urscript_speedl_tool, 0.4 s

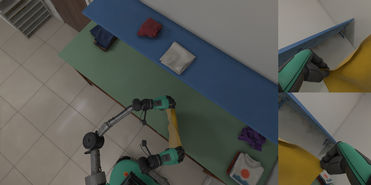R 220 928 -57, 69 69 21, 66 -72 20, 0, tips 13 42 124, 20 48 125, 4 47 125, -13 47 121, -28 49 109. L 198 944 176, 72 70 4, -69 72 -5, 0, tips 14 -41 125, 20 -50 126, 4 -50 127, -13 -47 122, -28 -49 109. Base. Camera 1219, 0 96 27, 100 0 0

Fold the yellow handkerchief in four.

speedl(in_tool([0.000, 0.000, 0.000, 0.00, 0.00, 0.00]), a=5) # right
rq_move(255) # right
set_thumb([0.000, 0.000, 0.000]) # right
set_index([0.000, 0.000, 0.000]) # right
set_middle([0.000, 0.000, 0.000]) # right
set_ring([0.000, 0.000, 0.000]) # right
set_little([0.000, 0.000, 0.000]) # right
speedl(in_tool([0.000, 0.000, 0.000, 0.00, 0.00, 0.00]), a=5) # left
rq_move(255) # left
set_thumb([0.000, 0.000, 0.000]) # left
set_index([0.000, 0.000, 0.000]) # left
set_middle([0.000, 0.000, 0.000]) # left
set_ring([0.000, 0.000, 0.000]) # left
set_little([0.000, 0.000, 0.000]) # left
set_base([-0.006, 0.055, -0.080])
